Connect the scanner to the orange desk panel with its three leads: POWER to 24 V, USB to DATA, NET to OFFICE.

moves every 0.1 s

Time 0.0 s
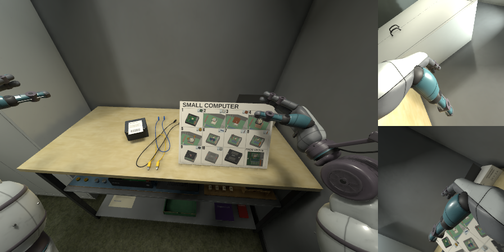C538 R559550340417482554555500584119t521486652i530630654m506630655e599647215 L369537347535492593592521467119t521513652i530370654m506370654e404652246 E512538

hold
R500498500 L500498500
R500492500e498494501 L500492500e501494502
R500485499e497487501 L500485499e503487504
R499478499e497481501 L500478499501500500500e504480504
R500474499501500500500e498478504 L500474499e502477506
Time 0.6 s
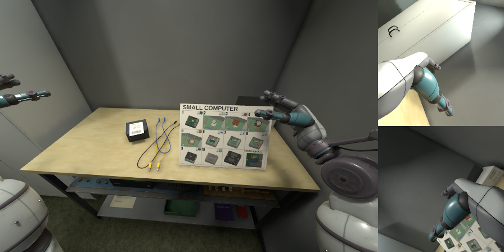C538 R560549341417482554554500584119t521486652i530630654m506630655e598648217 L369536347535492593592521467119t521513652i530370654m506370654e405652248 E512538

R500469500e499476507 L500470500e500475509
R500472500e499476505 L500473500e501475508
R500475500e499477502 L500476500e503477504
R500477500e498477500 L500478499e505477502
R500476499e498476500 L500476499e505476503
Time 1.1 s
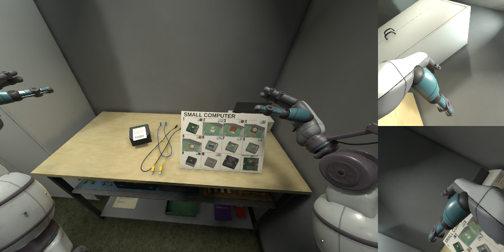C538 R560547344417482553554499584119t521486652i530630654m506630655e598647221 L370535350535491593592521468119t521513652i530370654m506370654e406650254 E512538

R500477500e498476499 L500476500e506476503
R500477500e498475498 L500477500500500500500e506476502
R500476500e498475498 L500477500e507476500
R499476499e498474497 L500477500e508475500
R499477499e497474496 L500477499e509475500
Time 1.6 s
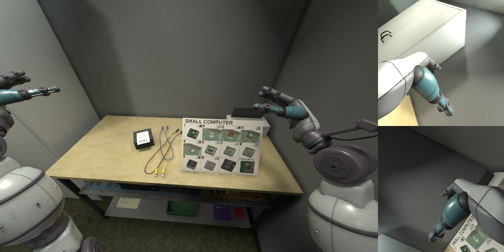C538 R561548348417481553554499584119t521486652i530630654m506630655e598648225 L371536355535491593592521468119t521513652i530370654m506370654e410651260 E512538

R500478500e497474495 L500478499e510475500
R501480501e496474494 L500479500e510475499
R501483501e496474491 L501482501e512475497
R500490501e495477487 L501489502e515478492
R500500501499500500500e495486489 L500498502499500500500e512487492
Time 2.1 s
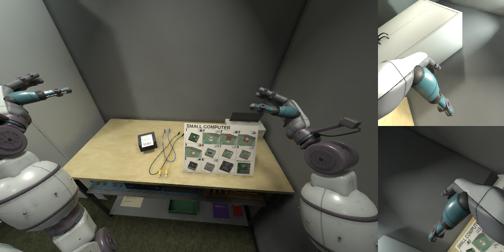C538 R563554357417482553555499584119t521486652i530630654m506630655e598651230 L373541363535491593592521468119t521513652i530370654m506370654e418655268 E512538

R500504501499500500500 L500502502
L500504502499500500500
hold
hold
L500498499
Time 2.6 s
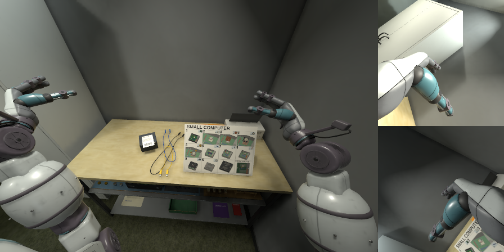C538 R564557359418482554555500584119t521486652i530630654m506630655e598651229 L373544365535492593592521467119t521513652i530370654m506370654e420656268 E512538

R499499500499500499500t500502501i500498501m500498500 L501501499e497501496
R496500502497498496500t500505501i500495501m500494500 L505512499500501499500e492506475
R489503507495497492500t500508501i500492501m500491500 L509527499498503499500e495510460
R478507515493497488500t500510501i500490500m500490500 L513541496495505498500e500512452
R469512523490497485500t500511500i500490500m500489500 L514549493492507498500e503511451
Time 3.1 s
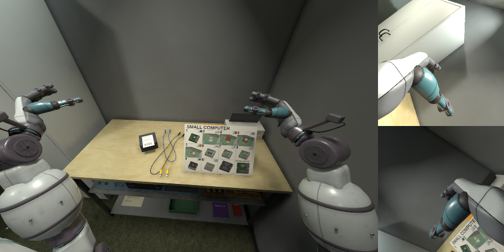C538 R559559362415493552552500585106t522495653i530621655m506622654e602648234 L376553365538494592591519464119t521513652i530370654m506370654e418659255 E512538

R464514531488497484500t500511500i500490500m500489500 L515553489489509498500
R465511535488497484500t500511500i500490500m500489500 L514551485489510498500
R469511535488497484500t500511500i500489500m500489500 L513551482488511499500
R474509533488497484500t500511500i500489500m500489500 L513551480488511499500
R479507531488496484500t500511500i500489500m500489500 L514549478488511500500
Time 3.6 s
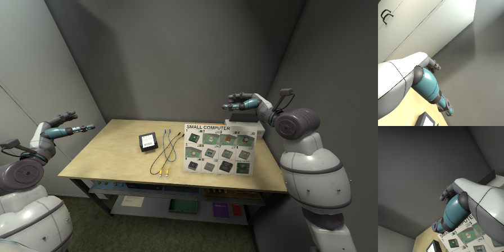C538 R543567378414526545547505588072t522512653i530604655m506605654e607636257 L384580357552510585584508447119t521514652i530370654m506370654e417662228 E512538

R483507530488494485500t500503500i500497500m500498500 L515549477488510500500
R487507528488493485500t501520498i500487499m500493499 L515548476489510501500
R490507525488493485500t500499500i500498500m500498500 L515548475489510501500
R492506522488492486500t499500500i500498500m500496500 L515547473489510501500e495488452
R494505521488492486500t499494500 L515546472488510502500e496488455
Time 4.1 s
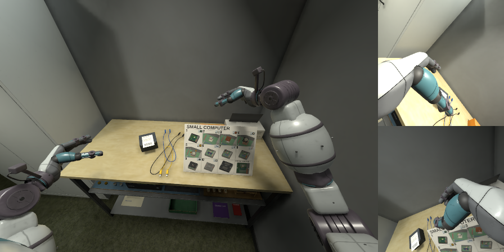C538 R536572391420554526539513591055t522521653i530595655m506597654e610618278 L392605345565526572575497433119t521514652i530370654m506370654e414658201 E512538

R497505519489491486500t500499500 L515545472489510503500
R499505518490491486500 L516545471489509503500
R500506516490490486500 L516545470489508504500e486477451
R500505515490490486500 L517544469489508504500e467463442
R501505513490490486500 L516543469489507505500e450449439
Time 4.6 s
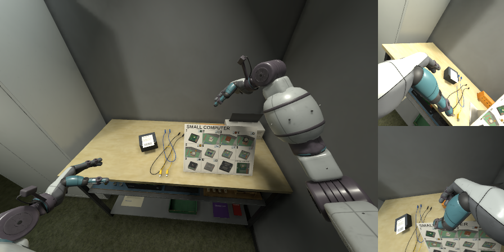C538 R536577398433574502527522594056t521520653i530596655m506596654e609600293 L401628329572542555565488425119t521514652i530370654m506370654e409647177 E512538

R502504512491490486500 L516543468489507505500e454447447
R503506511491490486500 L516542467489506505500e462450457
R504507510491490486500 L518541467489506505500e479463467
R506510509490490486500 L519541466489505506500e495475475
R507509508491489486500 L519541466489505507500e504482477
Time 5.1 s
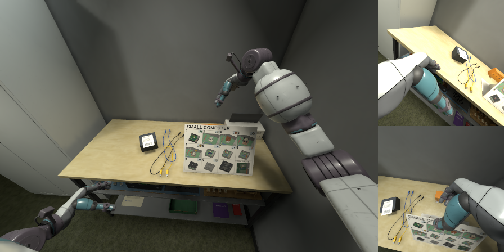C538 R539581403454586478517533593056t521520653i530596655m506596654e605585304 L410650312572557539559479422119t521514652i530370654m506370654e396627156 E512538

R506508506492489486500 L519539465488504507500e493475478
R505509504492489486500 L519539465488504507500e494477481
R505514502491490486500 L519539464488503508500e493477483
R503515500491490486500 L520538465488502508500e498482485
R503521497492490485500e493481509 L520538464488502508500e502486486
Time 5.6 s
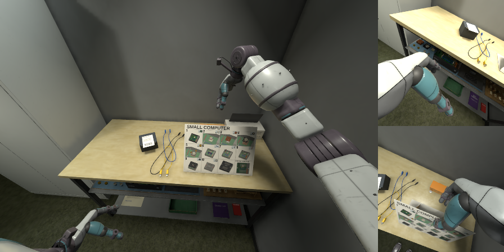C538 R543588404481588458508545589056t521520653i530596655m506596654e599573311 L419671294565572522558471424119t521514652i530370654m506370654e395616146 E512538

R502521495493491486500e497480506 L521537464488502508500e501488489
R502513496496495491500e500486503 L521537463487502508500e495487493
R501504498498498497500 L522537462487501508500e498491495
L522537463487500508500e501496497
R500500500500500500500 L523537463486500509500e506502498
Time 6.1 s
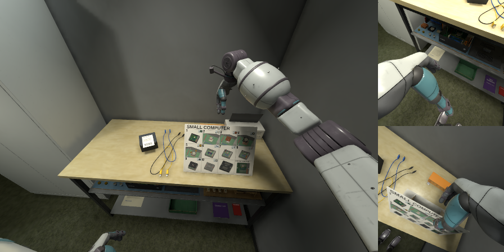C538 R544593402496587450507550586056t521520653i530596655m506596654e598568313 L429690274555583505562463430119t521514652i530370654m506370654e396611141 E512538

L523537465485500509500e498505504
R500500500 L524539466485500508500e502511508
L524541470484501508500e506520513
L524540475484501507500e500525522
L519530485486501506500e495525525
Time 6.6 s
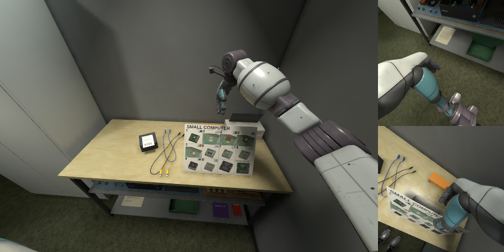C538 R544593402497587450507550586056t521520653i530596655m506596654e598568313 L439708259544589485567457440119t521514652i530370654m506370654e398618146 E512538

L511518493490501504500
L504508498494501502500
L501503499497501500500
hold
hold
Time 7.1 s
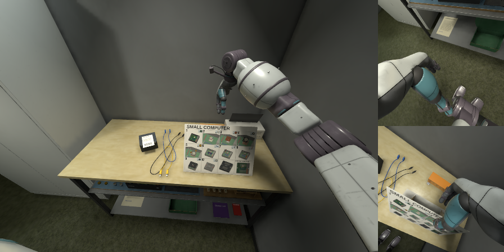C538 R544593402496587450507550586056t521520653i530596655m506596654e598568313 L443715255539588474569453445119t521514652i530370654m506370654e397623151 E512538

R500502500
R500513499e508498496
R500526497e512502494
R500533494e512511492
R500534491e509519491
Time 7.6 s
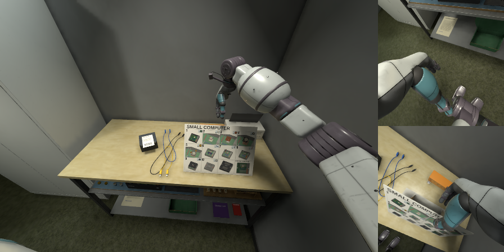C538 R544601400497587450507550586056t521520653i530596655m506596654e601569311 L443715255539588473569453445119t521514652i530370654m506370654e397623151 E512538

R500532489
R499530488
R499526489
R499518491
R500509495
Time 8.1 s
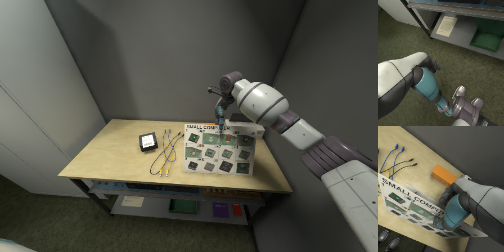C538 R543615395497587450507550586056t521520653i530596655m506596654e604578306 L443715255539588474569453445119t521514652i530370654m506370654e397623151 E512538

hold
hold
Rt500502500i500498500m500498500
Rt500505500i500495500m500495500
Ri500495500
Rt500505500i500495500m500495500
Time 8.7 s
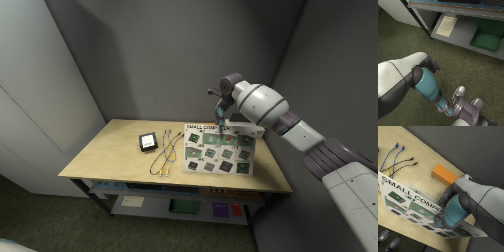C538 R543616394496587450507550586047t522524653i530591655m506591654e605579306 L443715255539588474569453445119t521514652i530370654m506370654e397623151 E512538

Rt500504500i500495500m500495500
Rt500504500i500495500m500495500
Rt500504500i500495500m500495500
Rt500504500i500495500m500495500
Rt500504500i500495500m500495500
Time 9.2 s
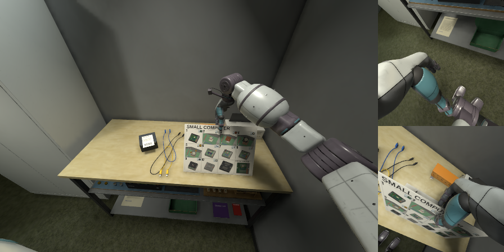C538 R543616394496587450507550586034t522529653i530583655m506584654e605579306 L443715255539588474569453445119t521514652i530370654m506370654e397623151 E512538

Rt500504500i500495500m500495500
Rt500504500i500495500m500495500
Rt499504500i500495500m500495500
Rt499505500i500494500m500495500
Rt500505500i500494500m500495500
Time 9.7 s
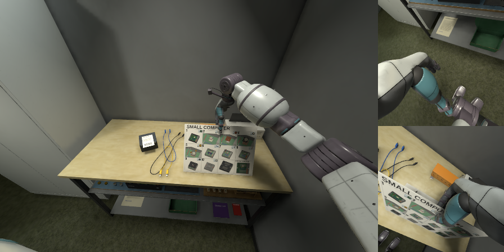C538 R543616394496587450507550586020t521535653i530575655m506576654e605579306 L443715255539588474569453445119t521514652i530370654m506370654e397623151 E512538

Rt500505500i500494500m500495500
Rt500505500i500494500m500495500
Rt500505500i500494500m500495500
Rt500505500i500494500m500495500
Rt500505500i500495500m500495500
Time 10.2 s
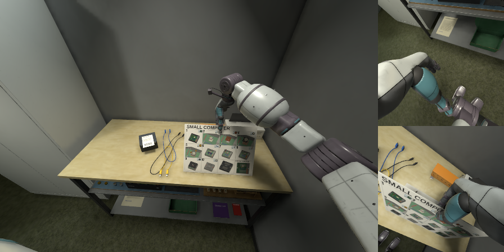C538 R543616395496587450507550586005t522543653i530567655m506569655e605579306 L443715255539588474569453445119t521514652i530370654m506370654e397623151 E512538

Rt500505500i500498499m500495500
Rt500505500
Rt500501499i500497499m500500499
Rt502517494i499486496m500495497
Rt504532486i499475490m501489494
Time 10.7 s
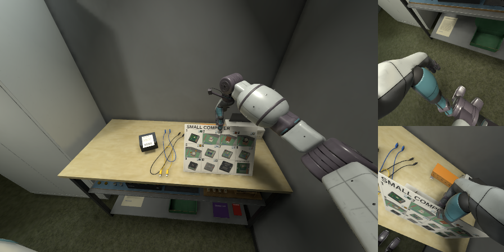C538 R543616395496587450507550586000t522546653i529564655m506566654e605579306 L443715255539588474569453445119t521514652i530370654m506370654e397623151 E512538

Rt506543478i499469484m501485492
hold
Rt506543478i499469484m501486493
hold
R500497500
R500494500
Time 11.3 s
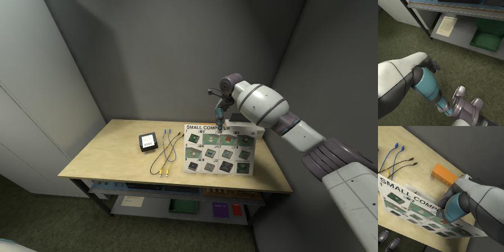C538 R543616394496587450507550586000t522547653i530563655m510564654e605579306 L443715255539588474569453445119t521514652i530370654m506370654e397623151 E512538

R500488500
R499482500
R498471500
R496458500e499475507
R491450500e500461510
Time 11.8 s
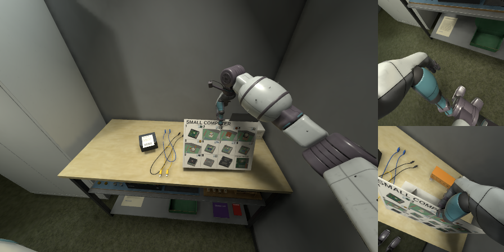C538 R543607394496587451507549587000t522547653i530563655m510565654e605573308 L443715255539588474569453445119t521514652i530370654m506370654e397623151 E512538

R484449499499502500500e499452511
R473461499499505500500t506544477i498471484m497485492e492459512
R461476500500508500500e482473513
R451490500499509500500e477477513
R448497500499510500500e473484514
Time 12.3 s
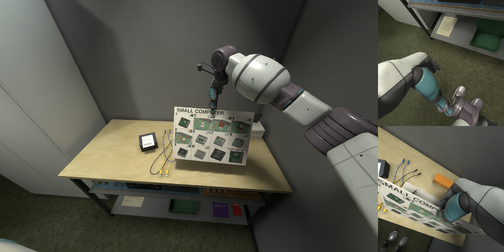C538 R530589395493587451514549586000t522547653i530563655m510564654e599556314 L443715255539588474569453445119t521514652i530370654m506370654e397623151 E512538

R448498500500511500500e471488514
R448500499500511500500e471484513
R448498499500511500500e472471511
R448497500500511500500e469474510
R448500500500511501500t507544477e465488511
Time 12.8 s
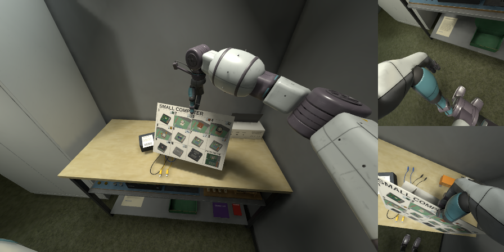C538 R501588394483587453531550581000t522547653i530563655m509564654e584545320 L443715255539588474569453445119t521514652i530370654m506370654e397623151 E512538

R447501499500510501500e462498511
R454499500500509500500e464499508
R463497499501507500500e470498506
R477499499500505500500e482499503
Re492500502
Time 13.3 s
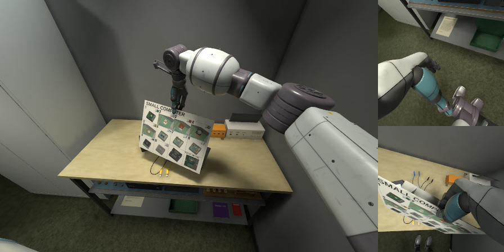C538 R480588394477587456542550576000t522547653i530563655m509564654e569544324 L443715255540588474569453445119t521514652i530370654m506370654e398623151 E512538

R499499500
hold
R500499500500500501500
hold
Rt508544477i498471485m498485491
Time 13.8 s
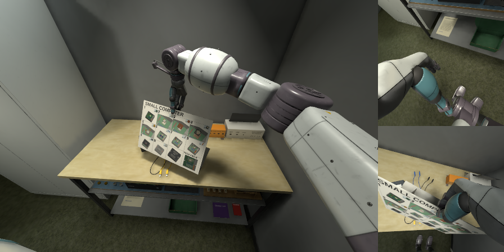C538 R479588394476587456542550576000t522547653i530563655m509564654e568544324 L443715255539588474569453445119t521514652i530370654m506370654e397623151 E512538

hold
B501503503
Rm496484490 B503507508
B506513514
Rt508544476m498485491 B508518520
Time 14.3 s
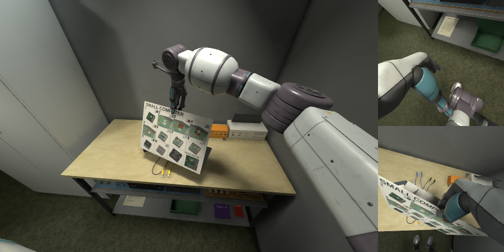C538 R479588394476587457542550576000t522546653i530563655m504563653e567544325 L442715255539588474569453445119t521514652i530370654m506370654e396623151 E512538

Ri498471484m503491495 B510524526
Ri498470484m503494497 B512528531
B514532535
Rm502490495 B515535538
B515538541
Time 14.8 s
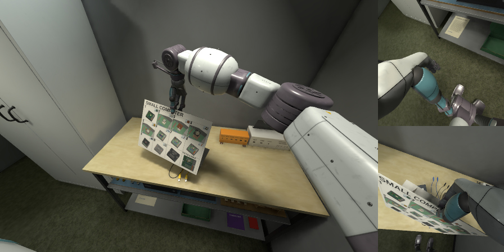C538 R479588394476587456542550576000t523547653i530563655m505565654e565544327 L443715255539588474569453445119t521514652i530370654m506370654e396623151 E512538

Rt507543477m501487494 B516540542
B516541544
B516541544
B516540543
Rm503489495 B516538541
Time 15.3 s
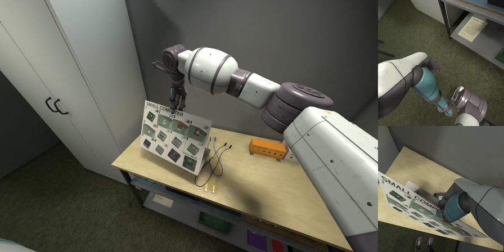C538 R479588394476587456542550576000t522547653i530563655m504564654e568544324 L443715255540588473569452445119t521514652i530370654m506370654e397623150 E512538

B515535539
B513532535
Rm501487493 B511528531
B510524526
B508520522
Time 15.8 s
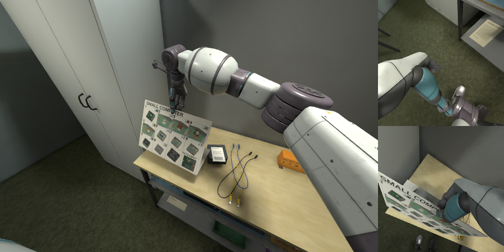C538 R479588394476587456542550576000t523547653i530563655m507564654e569544324 L443715255540588473568452445119t521514652i530370654m506370654e398623150 E512538

B506514516
B504509509
hold
R503498499
hold
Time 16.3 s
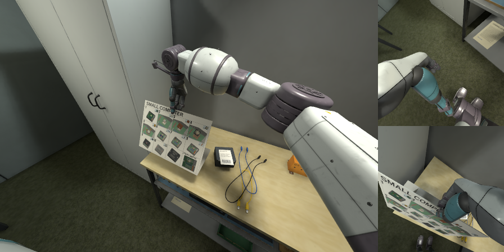C538 R479588394476587456542550576000t523547653i530563655m507564654e568544324 L443715255540588473568452445119t521514652i530370654m506370654e397623150 E512538

hold
hold
hold
hold
hold
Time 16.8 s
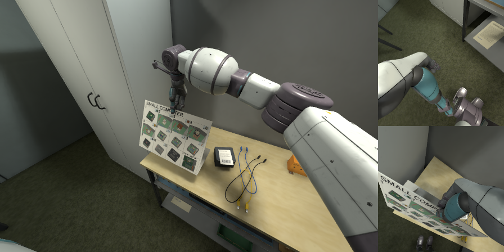C538 R479588394476587456542550576000t523547653i530563655m507564654e568544324 L443715255540588474569453445119t521514652i530370654m506370654e397623151 E512538

hold
R500515498
R499531496
R499543494
R500538495
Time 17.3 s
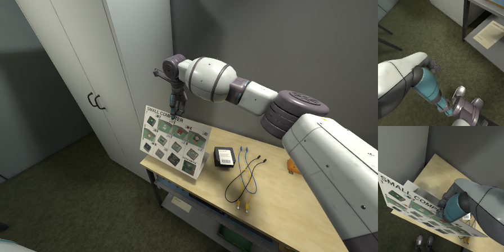C538 R479596393476587456542550576000t523547653i530563655m507564654e569550324 L443715255539588473569453445119t521514652i530370654m506370654e397623151 E512538

R501531495e506515498
R500524496
R500517498
R500515499
R500513500t505543477
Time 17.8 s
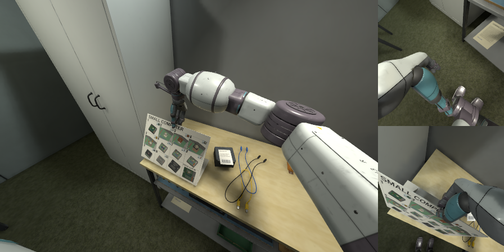C538 R479611391476587456542550576000t523547653i530563655m507564654e571557323 L443715255539588474569453445119t521514652i530370654m506370654e397623151 E512538

R500511501
R500509500
R500508500
R500506499
R500505500t504534485i498477489m500491495
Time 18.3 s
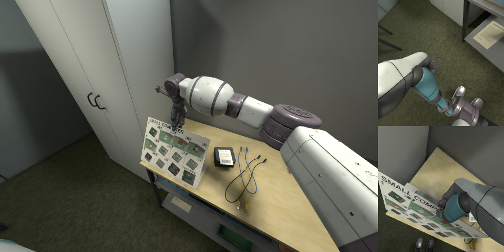C538 R479615391476587456542550576000t523547653i530564655m507564654e571559323 L443715255539588474569453445119t521514652i530370654m506370654e397623151 E512538

R500502500501500500500t501512496i499492497m500497498
Rt500499500i500501500m500501500
hold
R500501500i500501500m500501500
Rt500500499i500501500m500501500
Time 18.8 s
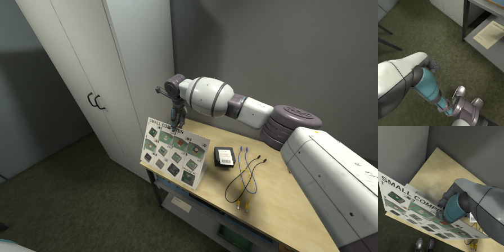C538 R479616391476587457542549576001t523544653i530565655m507566654e571560323 L443715255539588474569453445119t521514652i530370654m506370654e397623151 E512538

Rt500498500i500503500m500503500
Rt500495499i500510499m500507500
Rt499491500i500512499m500511500
Rt499490500i500513500m499512501
Rt499489500i500512500m499512500
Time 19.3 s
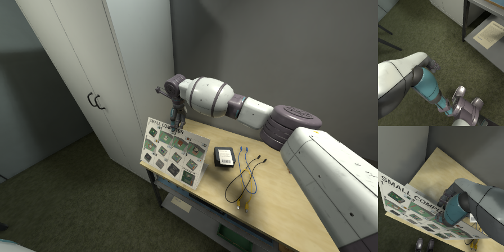C538 R479616391476587457542549576023t521535653i530579655m506578654e571560323 L443715255539588474569453445119t521514652i530370654m506370654e397623151 E512538

Rt500490500i500511500m499512500
Rt500491500i500509500m500510500
Rt500495500
Rt500499500
hold
R501497501
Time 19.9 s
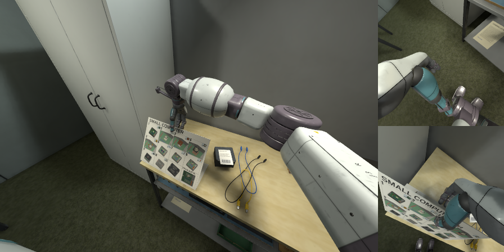C538 R479616391476587457542549576043t521526653i530589655m506589654e571560323 L443715255539588474569453445119t521514652i530370654m506370654e397623151 E512538

R504485507
R507470513e497480502
R508460515e496474503
R507460512e496475502
R505468508
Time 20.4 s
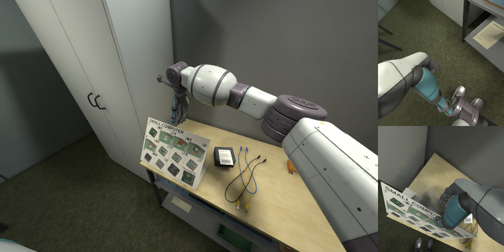C538 R482602396476587457542550576043t521526653i530589655m506590654e570552324 L443715255539588474569453445119t521514652i530370654m506370654e397623151 E512538

R503474505
R501487501
R500496500
hold
hold
E492502
